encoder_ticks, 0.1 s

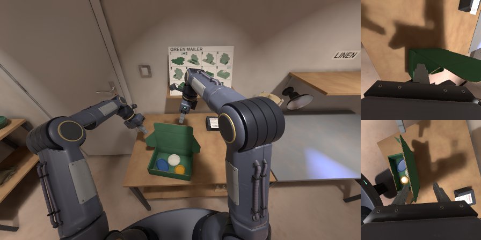R joints -43 36 -43 70 14 77 -62, 537 -90 346, 9 19 -98, 92 -40 0, 65. L joints 2 47 5 63 5 78 -16, 571 134 219, -14 -48 -87, -25 -83 50, 0. Torso joints 487. Base. Camera 56 -10 767, 73 -10 -68, -13 -99 0
1555,2463,1564,2848,2213,2928,1339,65,2075,2585,2106,2768,2109,2932,1870,0,487,0,0,2048

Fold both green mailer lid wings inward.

1599,2512,1602,2788,2227,2949,1276,68,2075,2583,2106,2770,2109,2931,1870,0,487,0,0,2048
